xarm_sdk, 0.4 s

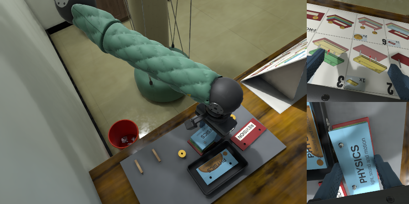R 865 -306 62, 0 0 -100, -99 -14 0, 55. L 806 194 246, 0 0 -100, 0 100 0, 110. Base. Camera 1020 -542 654, -51 20 -84, 50 86 -10
right.set_servo_cartesian([864.9, -305.7, 61.8, -179.9, -0.1, -82.0])
right.set_gripper_position(426)
left.set_servo_cartesian([806.3, 193.6, 245.6, 179.9, -0.1, -180.0])
left.set_gripper_position(850)
base.move(0.0, 0.0, 0.0)

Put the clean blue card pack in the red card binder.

right.set_servo_cartesian([864.1, -305.0, 52.5, -179.9, -0.1, -82.0])
right.set_gripper_position(387)
left.set_servo_cartesian([806.2, 193.7, 245.6, 180.0, -0.2, -180.0])
